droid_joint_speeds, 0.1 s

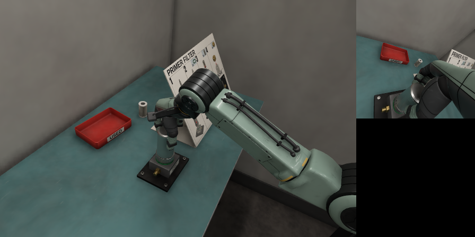R joints 16 -10 122 -23 -83 37, 449 -172 145, 0 1 -100, 56 -83 0, 54, tips 20 20 148, 31 93 150, 8 93 150, -14 48 80. Torso joints 825. Camera 326 337 636, 14 -77 -63, -96 -25 9

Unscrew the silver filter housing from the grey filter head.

[-0.37, 0.29, -0.27, -0.68, -0.82, 1.35, 0.53, 0.000, 0.000, 0.000, 0.000, 0.000, 0.000, 0.000, 0.000, 0.000, 0.000, 0.000, 0.000, 0.000]
